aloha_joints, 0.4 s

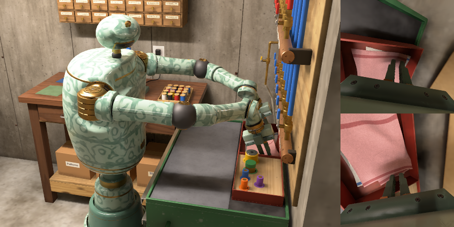R joints 92 1 -98 50 95 -78 -13, 665 -25 26, 41 0 -91, 91 0 41, 12. L joints 87 29 -88 73 -139 78 -63, 665 189 29, 47 -1 -88, 88 0 47, 12. Torso joints 361. Base. Camera 587 -1311 771, -21 89 -41, 97 23 -1
[1.520, 0.510, -1.535, 1.278, -2.434, 1.361, -1.100, 0.11, 1.611, 0.023, -1.711, 0.871, 1.658, -1.368, -0.235, 0.11, 0.361, 0.000, 0.000, 0.000]

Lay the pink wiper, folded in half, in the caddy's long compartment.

[1.514, 0.509, -1.535, 1.275, -2.436, 1.353, -1.097, 0.11, 1.637, 0.099, -1.760, 1.085, 1.638, -1.381, -0.078, 0.11, 0.361, 0.000, 0.000, 0.000]
